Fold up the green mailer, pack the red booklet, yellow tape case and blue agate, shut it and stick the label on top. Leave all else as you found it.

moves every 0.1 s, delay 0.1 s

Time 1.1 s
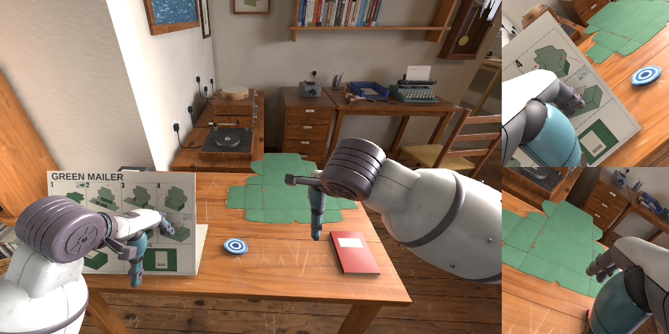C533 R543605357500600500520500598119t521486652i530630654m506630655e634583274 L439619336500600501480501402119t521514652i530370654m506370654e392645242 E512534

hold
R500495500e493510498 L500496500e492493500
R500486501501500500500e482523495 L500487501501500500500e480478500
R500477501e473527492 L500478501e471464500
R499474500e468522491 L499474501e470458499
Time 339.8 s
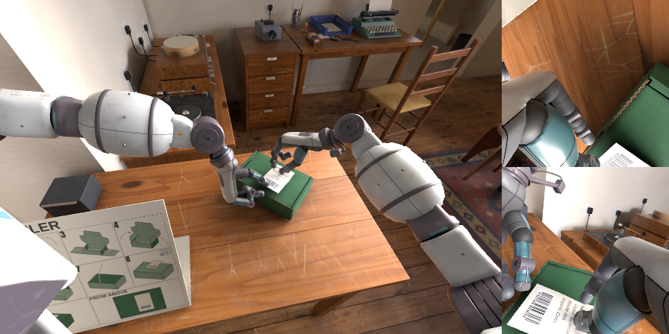C547 R525637377461591487424477561002t521542653i524575655m509555593e606606267 L508638350584553513533432565011t520474653i526440654m509446585e371553336 E529548

hold
hold
L502497498t502492500i499490501m500500508
Rt495485502 L503495495t502488500
L502501490t501487500
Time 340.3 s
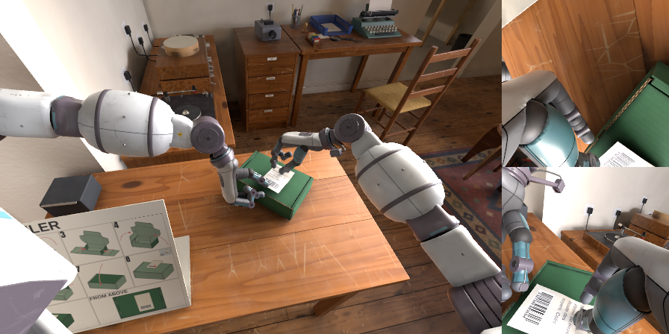C547 R525637377461591487424477561002t522542654i524575655m509555593e606606267 L509637349584553513533432565008t521468653i525433655m509446592e371553336 E529549

R501509499 L499512486t500488500e501500500
L499520487t500497499i500502499
R500508499 L501521493t501491497i501511496m500500497
R500508498t495485501 L504519499t500498500i499499500m499500500
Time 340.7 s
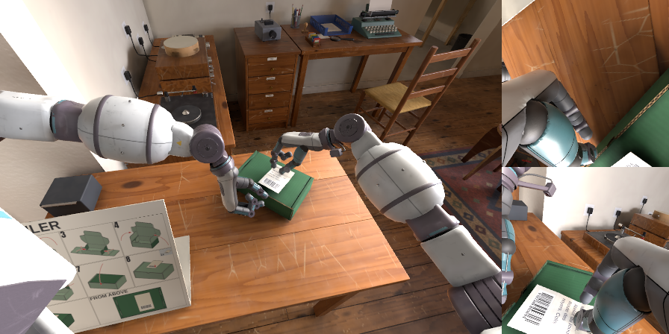C547 R525637377461591487424477561002t521542654i524575655m509555593e606606267 L509643344584553513533432565000t522457652i525434653m509446592e371554337 E529548

R500508497 L506514504t500498500i500499500
R499508496 L506509506t501491497i501507497m500500498
R498507494 L504504505t502481493i503519492m501500496
R497507492t498486503 L502501503
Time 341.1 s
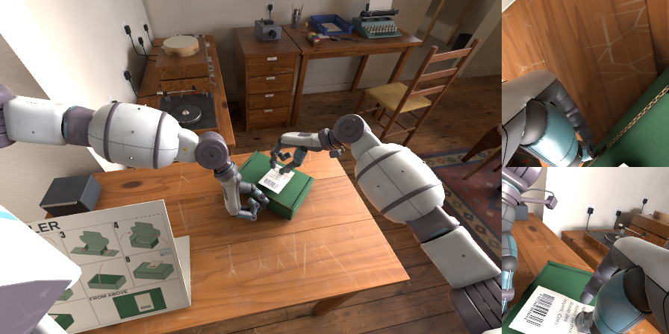C547 R524637376461591487424477561003t517541652i524575655m509555593e606606266 L511647346584553513533432565000t522452651i526437652m509446590e374556338 E529548

R496508491t500487503 Lt501491497i501508497m500500496
R497508493t502488503 Lt500499500i500501500m500500496
Rt503489502 Lt500505501i500494502m500500496
Rt504489502 Lm500500496
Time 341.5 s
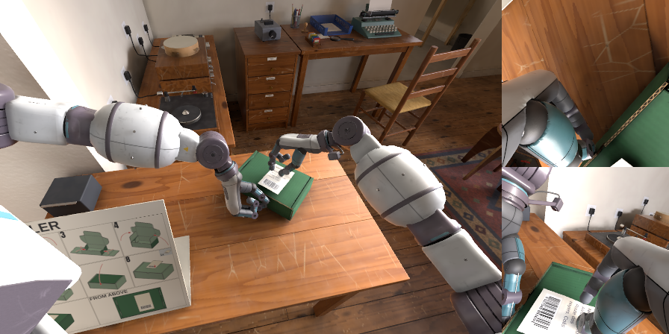C547 R523637374462591487424477561005t517539653i524575655m509555593e607607265 L511647346584553513533432565000t521452651i525435653m509446585e374557338 E529548

Rt505490502 Lt500504502i499493502m500500508
Rt504491502 Lt501500500i500501499m500500508
Rt504493502 Lt501493498i501510496m500500503
Lt502487495i503516494m500500496
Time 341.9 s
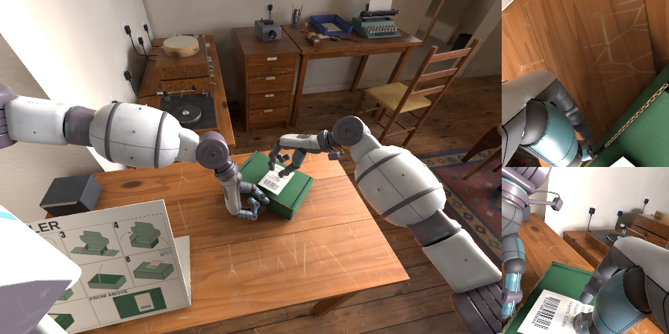C547 R523637374462591487424477561006t522538654i524575655m509555593e607607265 L511647346584553513533432565000t522451651i525434653m509446591e374556338 E529548

Rt502495502 Lt502487495i503514495
R497508496t501495501 L500501501t501495498i501505498m500500496
R493508491t501496501 L501501502t500503501i499498501m500500496
R489508487 Lt499506502i498495502m500500496
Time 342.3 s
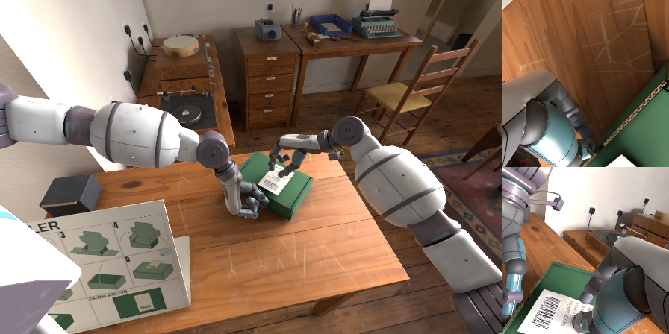C547 R523637373462591487424477561005t520539654i524575655m509555593e607607264 L511647346584553513533432565000t522451651i526435653m509446585e374557338 E529549

R488508485t504496501 L501500502t500505501m500499497
R488508485t504495501 Lt500498499i500504498m500499500
R489508485t503495501 Lt501491497i502513495m500499500
R490506486 Li502512495m500500498
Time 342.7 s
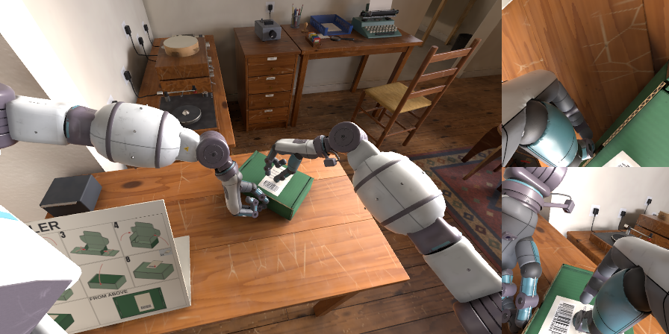C547 R519637368462591487424477561003t523541653i524575655m509555593e608609261 L511647346584553513533432565000t521449650i526434653m509445583e374557338 E529548

R490505486 Lt501494498i501508497m500500496
R491505486 Lt501502501i500501500
R491505487t500496501 Lt500507502i499496501m500499497
R494500491 Li500496501m500500501
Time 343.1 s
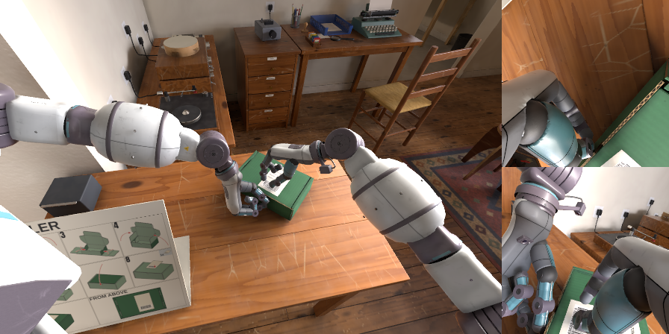C547 R515638363462591487424477561003t523541653i524575655m509555593e609611258 L511647346584553513533432565000t521450650i525433654m509444578e374557338 E529549

R498492497 Lt500504501i500501500m500501504
R507487510e503490508 Lt501496499i501509497m500501505
R517486524t499502500 Lt502487496i503516494m500500502
R525493536t499503500 Lt502488496i502512495m500499498
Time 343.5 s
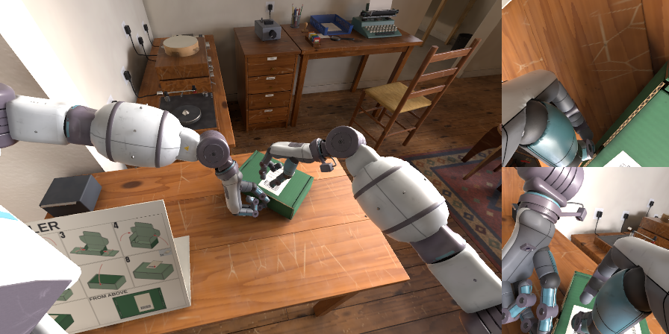C547 R517634366461591487425477561006t522538654i524575655m509555593e609608260 L511646347584553513533432565000t521450651i526436653m509445583e374557338 E529548

R529501543t499503499 Lt501496498i501505498m500500496
R525510538 Lt500504501i499497501m500500497
R516516525 Lt500506501i499495501m500499498
R507517510 Lm500500502
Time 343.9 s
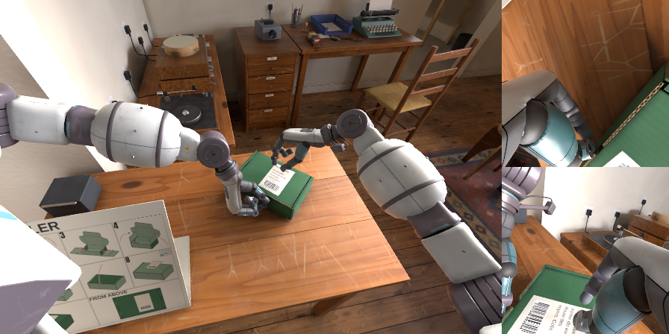C547 R527636380461591486424477561003t522541653i524575655m509555593e604605268 L511647346584553513533432565000t521452651i526433654m509445579e374557338 E529549

R503510503 Lt501501500i500501500m500501504
R503503499 Lt501492498i501510497m500501504
R505496497t496498501 Lt502482494i503518492
R509494494 Lt502480493i503519491m500499499
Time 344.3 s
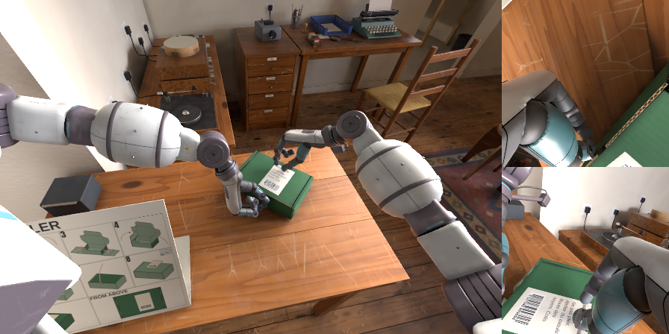C547 R528637380461591486425477561002t522543653i524575655m509555593e604605268 L511647346584553513533432565000t522450650i526436653m509445583e374557338 E529548

R513496491e513497491 Lt502489496i502511495m500500496
R511502491t501500500 Lt501497499i501503499m500500496
R507508494 Lt500504501i499496502m500500497
R500510496 Lt500507501i499494502m500499498
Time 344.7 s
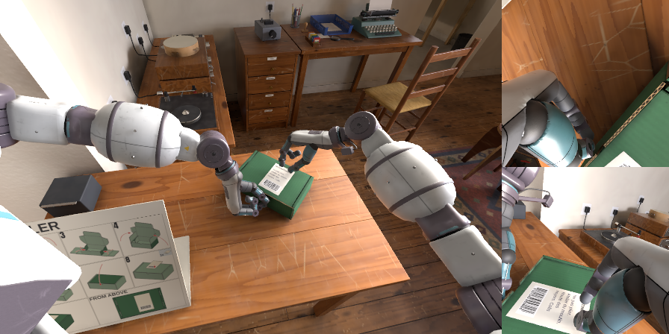C547 R532637378461591487425477562002t521542653i524575655m509555593e608605265 L511647347584553513533432565000t521451651i526434653m509445579e374557338 E529548

R496507494 Lm500500502
R491507490 Lt501497499i501504498m500500504
R489506486t499497501 Lt502488497i502513495
R489506484t500495501 Lt503480493i503521491m500500501
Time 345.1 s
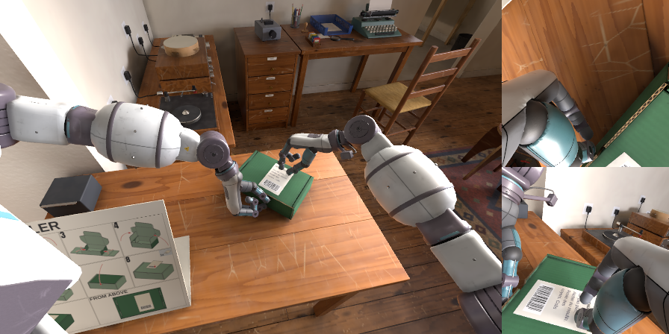C547 R531638375461591487424477561000t521546652i524575655m509555593e609606263 L511647346584553513533432565000t522451650i527435653m509445582e374557338 E529548

R489505484 Lt502484494i502515493m500499497
R489505484t500492502 Lt500493497i499508497
R489504485 Lt499500500i497500500m500500497
R489505484t500491503 Lt499507502i497493502m500499497
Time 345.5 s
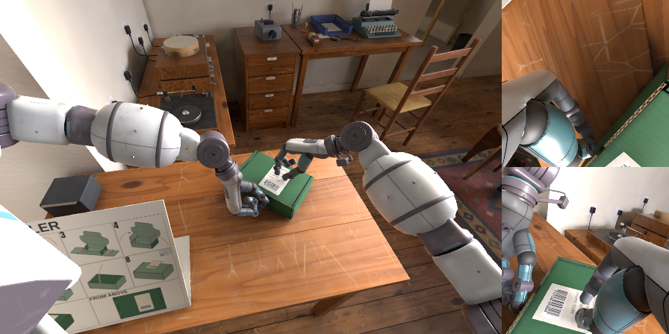C547 R527638369461591487424477561000t521545652i524575655m509555593e610609259 L511647346584553513533432565000t521451650i527435653m509444579e374557338 E529548

R489505484 Li499494502m500500501
R489505484t501491502 Lm500501504
R489505484 Lt501496499i501506498m500502506
R488505484t502491502e504504491 Lt502487496i502515494m500501503
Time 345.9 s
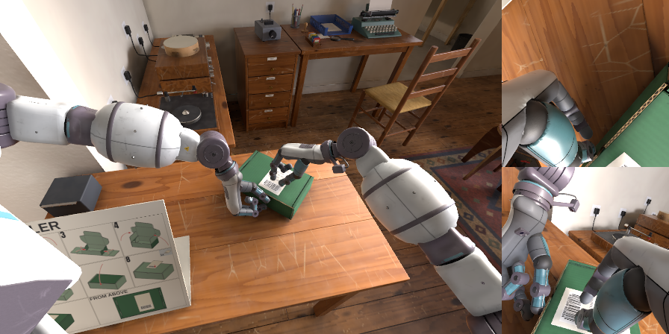C547 R523638363462591487424477561002t521543653i524575655m509555593e611610256 L511647346584553513533432565000t521454651i526431654m509445582e374557338 E529548

R489505484t502492502 Lt502485495i502516494m500500499
R491501489t502492502 Lt501491497i501509497m500500496
R494493496 Lt501499499i500501499
R498487513 Lt500506501i499494501m500499497
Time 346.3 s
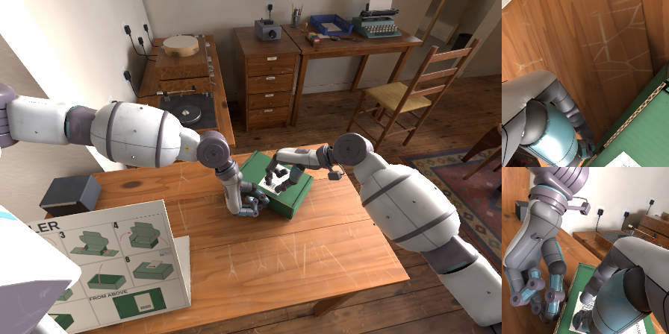C547 R519637359462591486424477561008t523536655i524575655m509555593e612611254 L511647346584553513533432565000t521451651i526436653m509445579e374557338 E529548

R502485533t499501500 Li499494502m500499500
R505493550t499506499 Lm500500503
R506502559 Lt501494499i501508498m500501505
R506510551t499504499 Lt502484494i503519492
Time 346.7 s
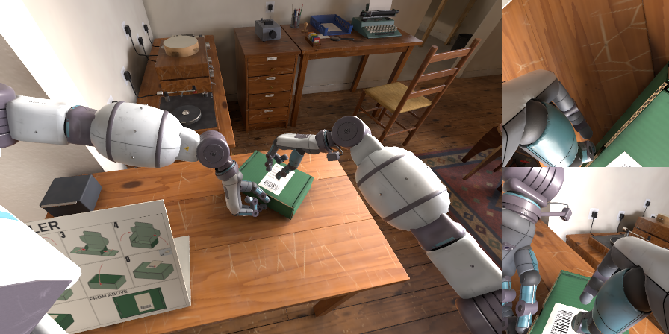C547 R521633376461591486424477561005t522539654i524575655m509555593e605606267 L511647346584553513533432565000t521453651i526432654m509445581e374557338 E529548

R505516533 Lt503480493i504521491m500499500
R502516512t500501499 Lt502487495i502513494m500500497
R498510497 Lt500495499i497505498m500500496
R493507490e505504493 Lt500504501i493496501m500500497
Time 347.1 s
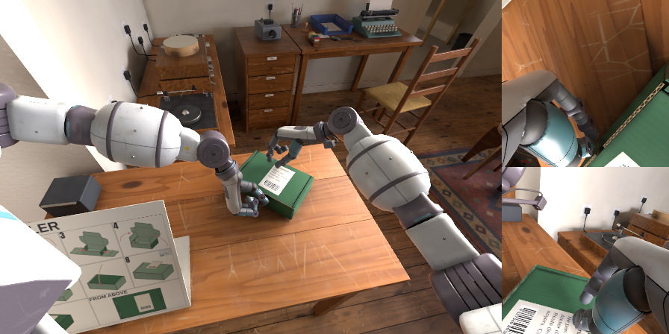C547 R522637384461591486424477561001t522544653i524575655m509555593e600605273 L511647347584553513533432565000t520449650i529437653m509445580e374557338 E529549

R489506487t499498501 Lt501508502i497493502m500499497
R489505485t499496502 Lm500500501
R489505483t499495502 Lt501501500i499499500m500501504
R489505483t500493502 Lt502492498i501509497m500501505
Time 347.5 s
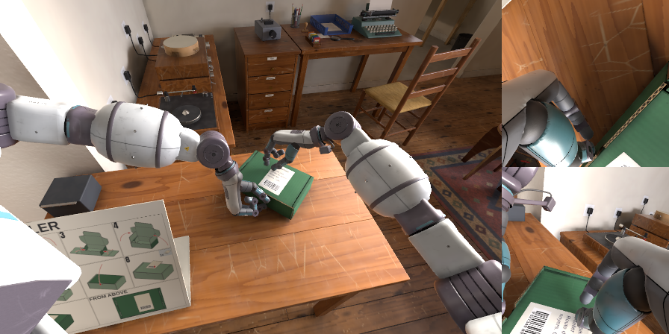C547 R518638379461591487424477561000t521547652i524575655m509555593e602606269 L511647346584553513533432565000t520454651i526431654m509445580e374557338 E529549

R489505484t500491502 Lt502484495i502517493m500500502
R489505484t501491502 Lt503482494i503518492m500499499
R489505484t501491502 Lt501491497i501510496m500500496
R489505483t501491502 Lt501499499i499502499m500500497
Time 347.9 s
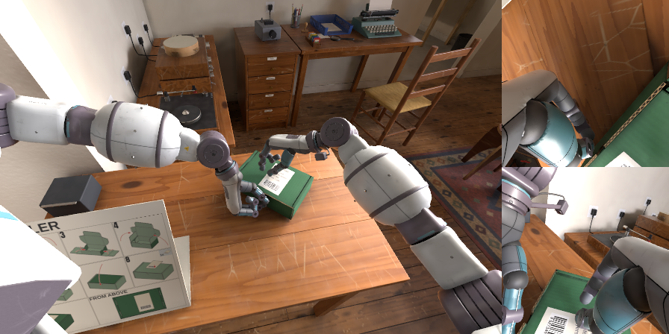C547 R514638373461591487425477561000t520544653i524575655m509555593e603609266 L511647346584553513533432565000t522449650i529436653m509445580e374557338 E529549

R489505483t501490502 Lt499507501i497495501m500499497
R489505483t502490502 Li499494502m500499500
R489505483 Li499496501m500500503
R492501486 L499500499t501494499i501507498m500501505
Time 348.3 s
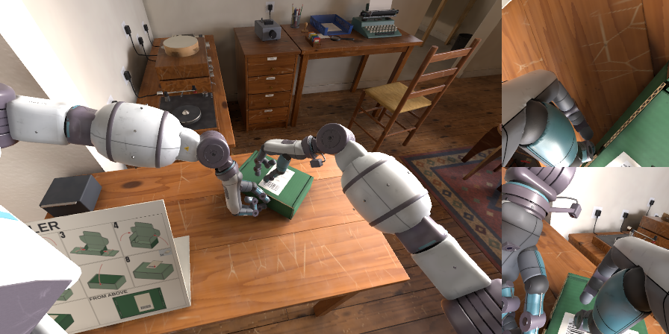C547 R510638368461591487424477561003t521541653i524575655m509555593e604611263 L511647346584553513533432565000t521454651i526430654m509444579e374557338 E529548

R496493491 L497499497t502484495i502518493
R504483496e509492500 L494496494t503478492i503522490m499500500
R513474499t500502500 L490493491t502484494i502516493m500500497
R515476500t499506499 L491493491t502492497i502508497
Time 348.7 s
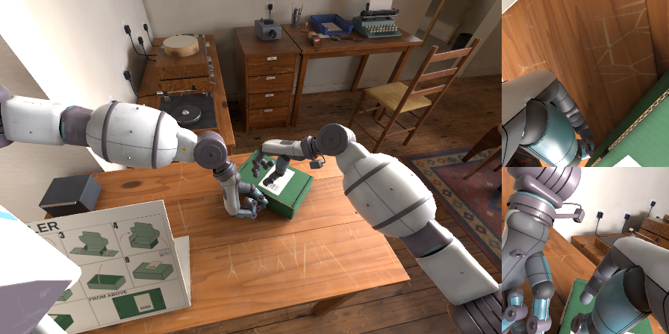C547 R511632365461591487424477561009t522535655i524575655m509555593e608608262 L509645344584553513533432565000t520449650i526436653m508445581e371555336 E529549

R509488499t499506499 L495496494t501500500i501501500m500500497
Rt499504499 Lt500507502i499494502m500499497
Lt500507501m500499499
L500501501m500500503
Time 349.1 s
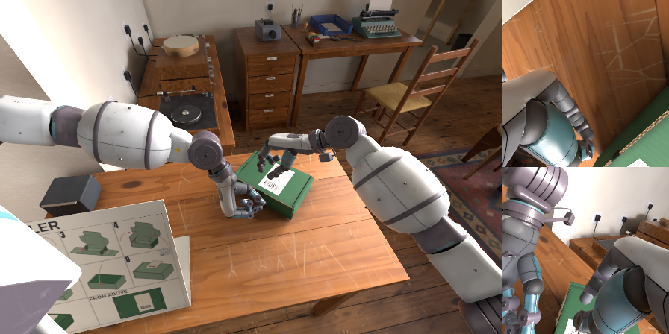C547 R514629365461591486425477561003t521541653i524575655m509555593e609607262 L507644343584553513533432565000t520455651i526431654m509444578e370555335 E529548

Lt501496499i501504498m500501505
Lt502487496i502513495
L500500499t503479493i503520491m500500501
R500500500 L499500498t503481493i503518492m500499498
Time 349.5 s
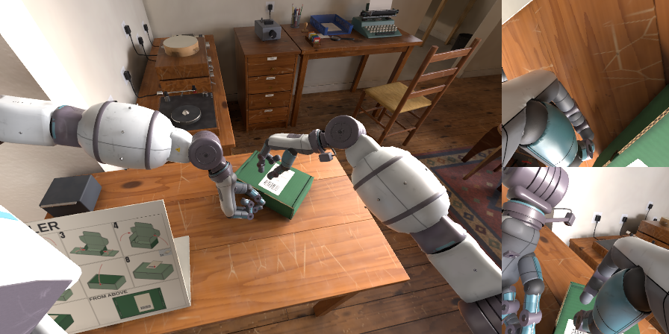C547 R514629365461591486425477561003t521541653i524575655m509555593e609607262 L507644343584553513533432565000t521450650i527436652m509445582e370555335 E529548

Lt502488496i501511495m500500496
Lt500497499i495502499m500500497
Lt501507502i492492503m500499497
Lt503511503i496492503
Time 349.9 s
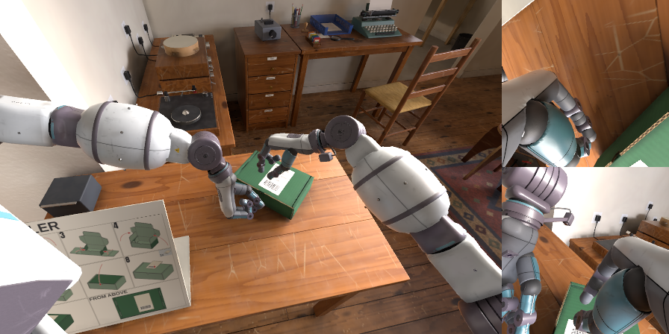C547 R514628365461591486425477561003t521541653i524575655m509555593e609607262 L507644342584553513533432565000t517448649i528436653m509444578e370555335 E529548

R501499500t500499500i500501500 L500498500t503509502i499493502m500500501
R505494498t500495500i499505500 L497490500t501512502i498489502m500501504
R511487495t500492500i499508500 L493480501t500520502i497479501m500503509
R518479490t500490500i499510500 L487467504t500526501i496473500m500499509
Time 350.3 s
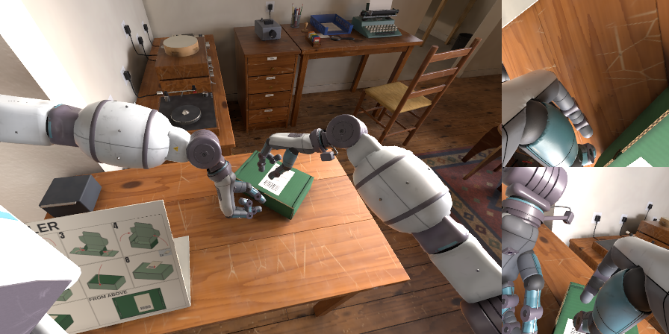C547 R516626364461591486425477561010t521537653i523579655m509555593e611606261 L506640342584553513533432565011t521465653i525420656m509446583e368553333 E529549

R523474486t500489500i499510500 L482459508t500520500i497479499m500501509
R531474482t500489500i499511500 L477455516m500500507
R536477478t500489500i499511500 L474457523i499497499
R540481476499500500500t500490500i499510500e529489474 L474459527
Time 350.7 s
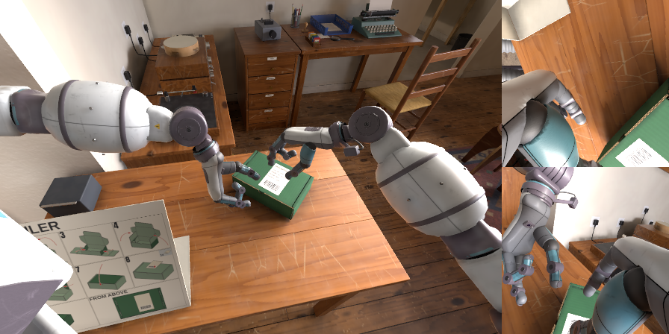C547 R527616358461591487425477561030t521523653i522593655m509555593e619603254 L497624348584553513533432565041t520484653i522400655m509446593e359546326 E529548

R540482475e528488473 L476462527t501500501
R537484477e524489474 L480468524t501499501i500501500
R533486479e520491477 L483474519
R527489483 L487481515
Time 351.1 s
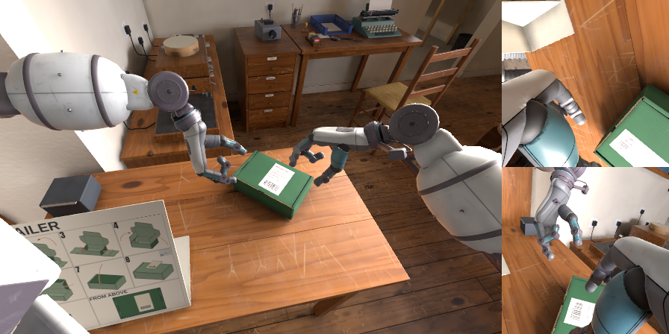C547 R542610348461591487425477562039t521517653i521599655m509555593e629599244 L489610358584553513533432565040t522484653i522401655m509446593e354541321 E529548

R523491486 L491487510
R517492489 L495493506
R513495492
R507497496 L500500501
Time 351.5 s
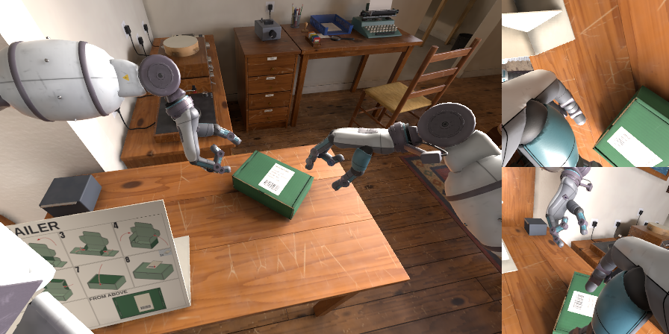C547 R549606343461591487425477562039t521517653i521599655m509555593e634597238 L486607360584553513533432565040t522484653i522401655m509446593e353540320 E529549

hold
hold
hold
hold
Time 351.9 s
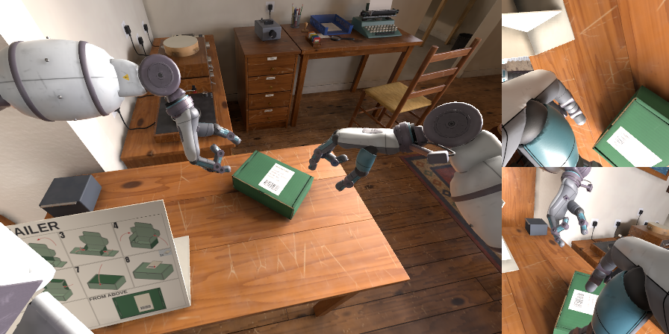C547 R550606343461591486425477562039t521517653i521599655m509555593e634596238 L486607360584553513533432565040t522484653i522401655m509446593e353540320 E529549

hold
hold
hold
hold
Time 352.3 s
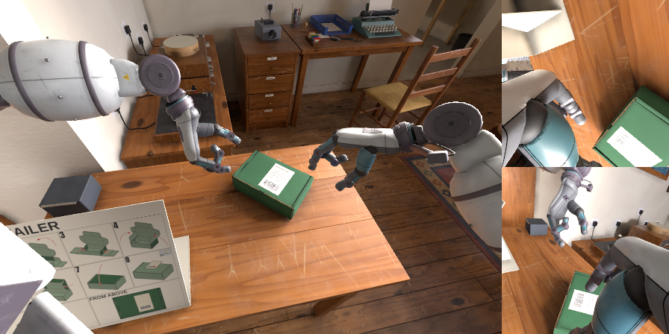C547 R550606343461591486425477562039t521517653i521599655m509555593e634596238 L486607360584553513533432565040t522484653i522401655m509446593e353540320 E529548

hold
hold
hold
hold
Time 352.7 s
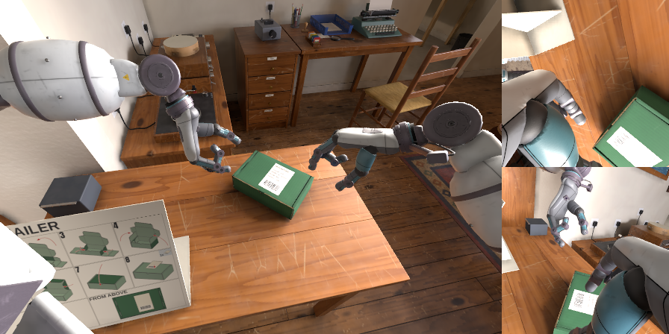C547 R550606343461591486425477562039t521517653i521599655m509555593e634596238 L486607360584553513533432565040t522484653i522401655m509446593e353540320 E529548

done
